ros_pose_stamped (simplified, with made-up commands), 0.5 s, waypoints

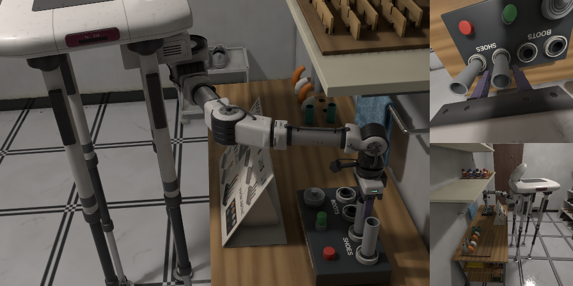R 599 -531 163, 0 0 -100, 20 98 0, 47. Base. Camera 47 -1393 1091, 15 80 -58, 97 -23 -7
pose: {position: {x: 0.5985, y: -0.5314, z: 0.1629}, orientation: {x: 0.102, y: 0.995, z: -0.001, w: 0.001}}
gripper: {position: 0.0472}
base: {forward: 0.0000, left: 0.0000, turn_left: 0.000}

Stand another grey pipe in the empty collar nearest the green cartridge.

pose: {position: {x: 0.6005, y: -0.5216, z: 0.2128}, orientation: {x: 0.102, y: 0.995, z: 0.000, w: 0.001}}
